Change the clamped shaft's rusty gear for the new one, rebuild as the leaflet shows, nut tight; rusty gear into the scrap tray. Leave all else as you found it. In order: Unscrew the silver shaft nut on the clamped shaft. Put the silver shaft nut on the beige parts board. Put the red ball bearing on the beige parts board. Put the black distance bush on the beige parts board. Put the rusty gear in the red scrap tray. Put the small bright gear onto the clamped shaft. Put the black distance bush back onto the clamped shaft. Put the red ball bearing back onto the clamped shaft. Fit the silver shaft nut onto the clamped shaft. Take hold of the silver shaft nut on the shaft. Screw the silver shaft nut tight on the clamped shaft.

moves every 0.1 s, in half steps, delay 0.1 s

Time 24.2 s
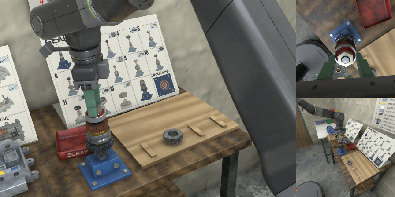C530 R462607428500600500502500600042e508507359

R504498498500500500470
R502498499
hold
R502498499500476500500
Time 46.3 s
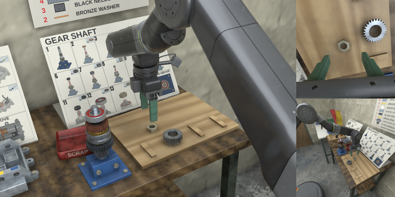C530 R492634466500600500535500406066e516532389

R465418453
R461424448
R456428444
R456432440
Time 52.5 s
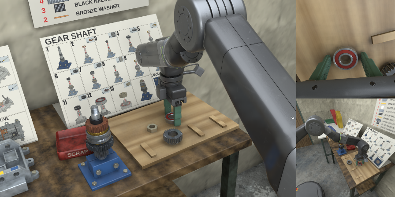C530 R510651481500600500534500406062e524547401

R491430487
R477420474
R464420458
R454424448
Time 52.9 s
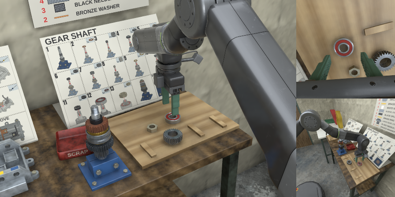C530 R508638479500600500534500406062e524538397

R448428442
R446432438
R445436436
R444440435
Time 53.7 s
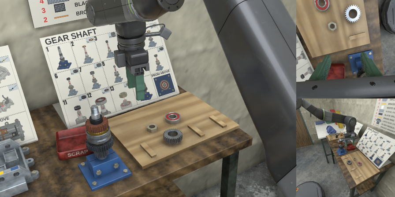C530 R484609452500600501534501406062e516513373

R436460428
R435468426
R441480432
R452496444
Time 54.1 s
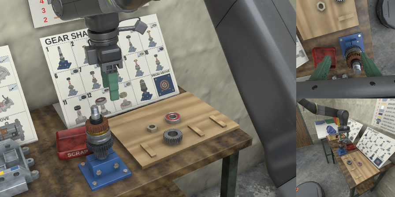C530 R469601436500600500534500406062e513506362

R469516464
R487536484
R499546494
R501546497
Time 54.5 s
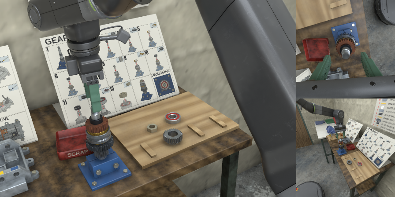C530 R462604428500600500534500406062e509506358

R502540499
R502532499
R502518499
hold
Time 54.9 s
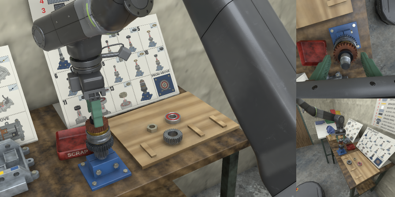C530 R461613428500600500534500406062e507509360

hold
hold
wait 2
R504498500
hold
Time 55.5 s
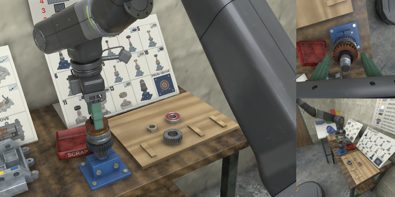C530 R462614428500600500534500406062e506510360

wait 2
R502498499500500500460
R502498499500500500460
R502500499500500500460
hold
R502498499500500500460
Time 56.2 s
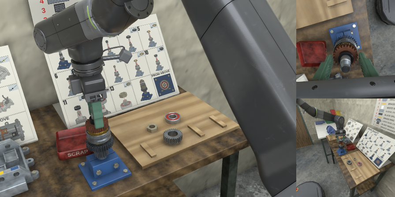C530 R462614428500600500534500406043e507510361

R502498499500500500468
hold
hold
R501490497
R501476497
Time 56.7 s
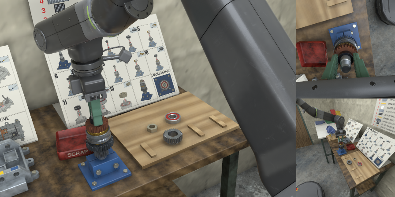C530 R462614428500600500534500406030e506510361

R502464499
R502458499
R502454499
R504452500
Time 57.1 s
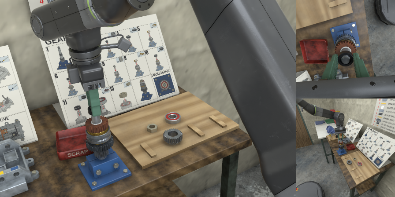C530 R462606428500600500534500406030e508507359

R516458512
R536472533
R555492552
R570508567
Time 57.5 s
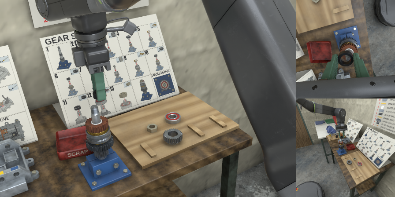C530 R467599433500600500535500406030e512505359

R577518572
R578526574
R576532573
R575536571
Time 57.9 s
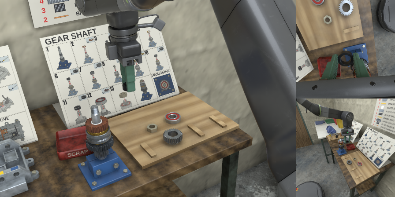C530 R484604449500600499535499406030e517509369

R573540567
R573542567
R573546567
R572548566
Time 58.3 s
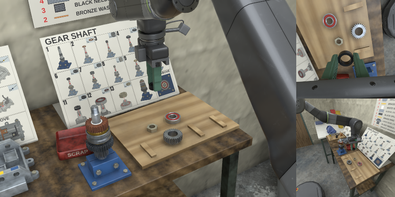C530 R500614465500600499535500406030e522518381

R569550565
R567552566
R566556564
R565560561
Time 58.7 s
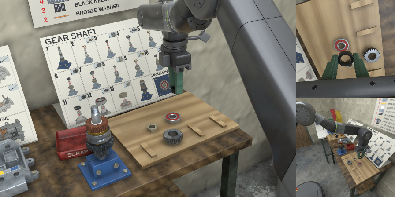C530 R515626481500600499535499406030e528531394

R559564555
R549570544
R532570530
R514564513
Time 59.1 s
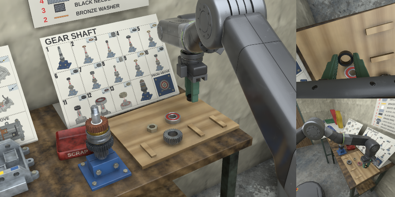C530 R527641492500600499534499406030e533548405

R502548499
R498530496
R499514498
hold
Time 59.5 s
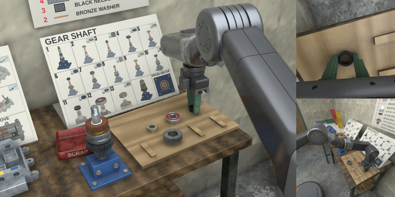C530 R528651493500600500534500406030e534556408

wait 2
R498498496
hold
R501498497500500500537
R501498497
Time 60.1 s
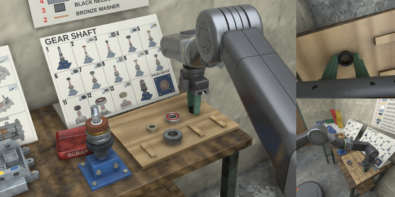C530 R528651493500600500534500406030e534556408

hold
hold
hold
hold
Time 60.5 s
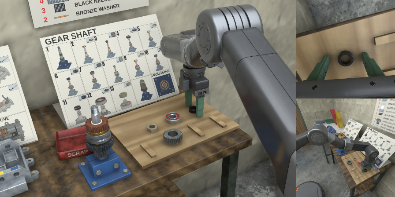C530 R528651493500600500534500406067e534557408

R498482496
R498456496
R492436489
R477430474
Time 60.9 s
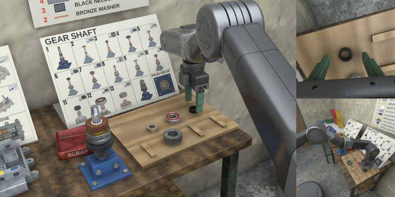C530 R528645493500600500534500406067e534554407

R460430460
R450432450
R445436444
R442442438
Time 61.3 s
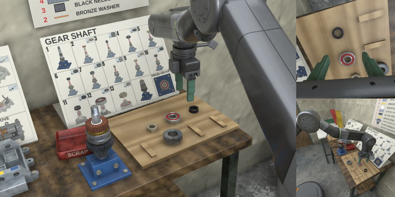C530 R519630484500600500534500406067e531539400

R439446438
R437446438
R436448437
R438452436
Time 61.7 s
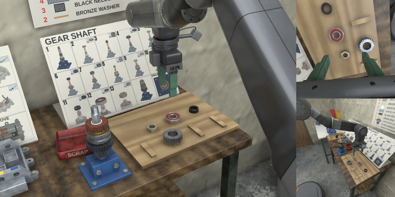C530 R505618470500600500534500406067e525525388

R437454434
R435456435
R434458433
R434462433
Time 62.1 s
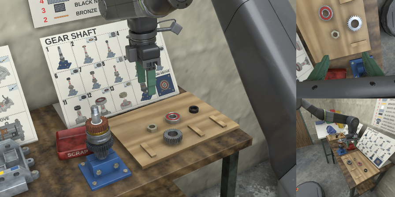C530 R490609456500600500534500406067e520515377

R434464433
R433468431
R432474430
R431480431
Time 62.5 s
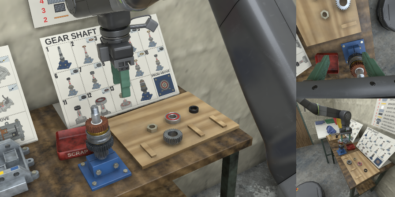C530 R475601441500600500534500406067e515508366

R439490438
R452504449
R469522467
R488544486
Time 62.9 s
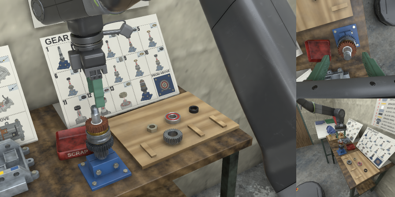C530 R463601429500600500535500406067e511505358

R500558496
R502560499
R502554499
R502538499
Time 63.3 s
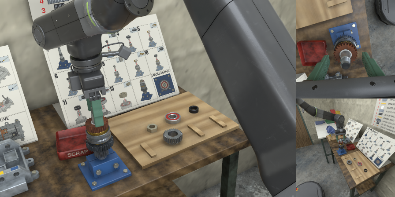C530 R462614428500600500534499406067e507509360

R502522499
hold
hold
hold
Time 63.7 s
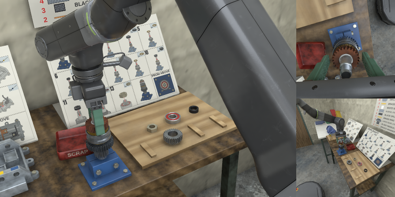C530 R462618428500600500534500406067e505511362

R504498498500500500460
R504498498500500500460
R502498499500500500460
hold
R502498499500500500460
R502498499500500500490
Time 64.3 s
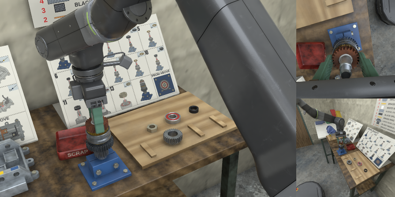C530 R462618428500600500534500406053e505511362

R502490499500500500490
R502472499500500500490
R502454499
R501444497
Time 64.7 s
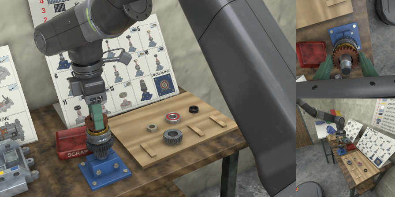C530 R462614428500600500534499406053e506510361

R501434497
R500420500
R494426510
R479448525
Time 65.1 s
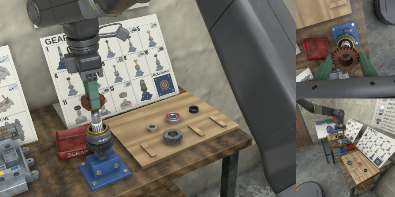C530 R461599428500600500534500406053e509506358

R462478543
R449504562
R445528566
R447550563503500501500
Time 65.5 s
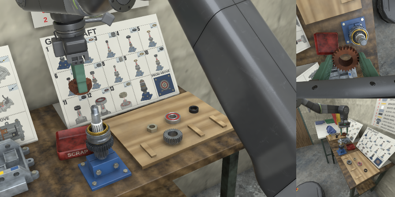C530 R452596439501600499535499406053e504514364

R454566554
R461578546
R470586537501500502500
R477592528
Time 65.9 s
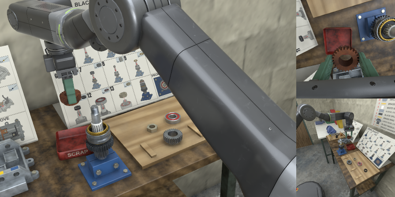C530 R441612451501600500535500406053e494534375

R485594522
R490596515
R495582507
R499560503
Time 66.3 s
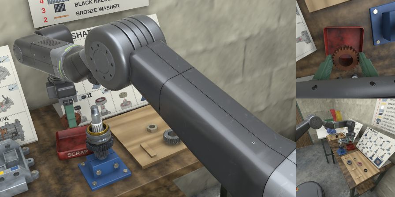C530 R438634456501600500535500406053e489552380

R502532499
R502512499
hold
hold
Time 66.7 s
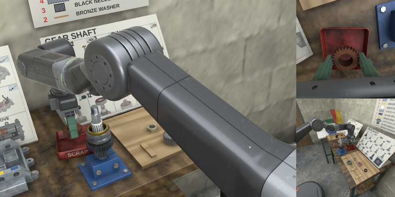C530 R437641456500600500535500406053e488557381

hold
R507500501
R509508504
R507526505
R505542502
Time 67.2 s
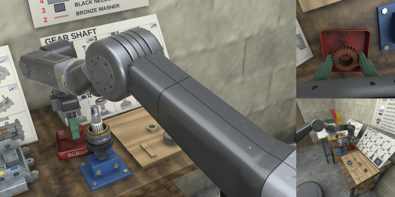C530 R438643457500600500535500406053e488558382

R504538498
R504524498
R502508499
hold
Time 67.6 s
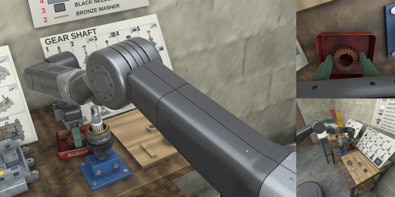C530 R439650457500600500535500406053e487562383

hold
R501500497500500500515
hold
hold
hold
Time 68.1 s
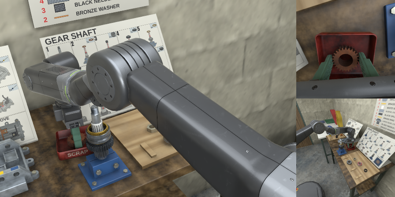C530 R439650457500600500535500406053e487563383

hold
hold
R504480500
R504448500
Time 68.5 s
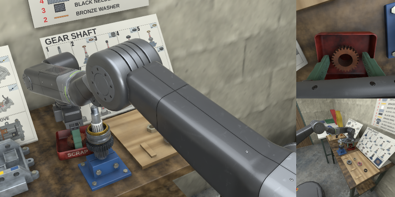C530 R439650457500600500535500406068e487563383

R517430502
R538434507
R563450511
R586462512
